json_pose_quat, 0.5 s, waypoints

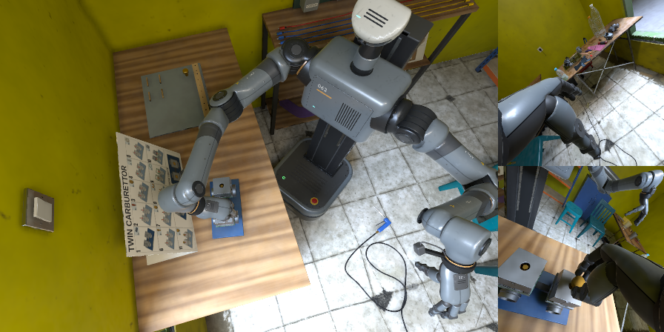R 626 -82 162, 0 0 -100, -59 81 0, 21, tips 17 27 123, 25 64 125, 6 63 125, -13 42 57. L 423 509 239, 1 0 -100, -64 -77 0, 96, tips 17 13 122, 29 -106 123, 6 -107 125, -18 -107 121. Base. Camera 710 148 1064, -27 -28 -92, -66 75 -3
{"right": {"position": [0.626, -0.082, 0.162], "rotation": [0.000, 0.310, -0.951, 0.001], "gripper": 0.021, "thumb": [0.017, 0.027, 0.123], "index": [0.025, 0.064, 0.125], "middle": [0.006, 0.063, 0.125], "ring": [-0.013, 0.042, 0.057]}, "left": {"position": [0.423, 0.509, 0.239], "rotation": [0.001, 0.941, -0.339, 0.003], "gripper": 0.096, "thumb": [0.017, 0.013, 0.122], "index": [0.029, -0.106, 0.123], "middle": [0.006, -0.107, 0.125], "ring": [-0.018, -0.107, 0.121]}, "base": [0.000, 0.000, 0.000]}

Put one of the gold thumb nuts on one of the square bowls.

{"right": {"position": [0.626, -0.083, 0.152], "rotation": [0.000, 0.308, -0.951, 0.002], "gripper": 0.006, "thumb": [0.018, 0.037, 0.121], "index": [0.025, 0.058, 0.123], "middle": [0.006, 0.058, 0.123], "ring": [-0.013, 0.041, 0.058]}, "left": {"position": [0.423, 0.509, 0.238]}}
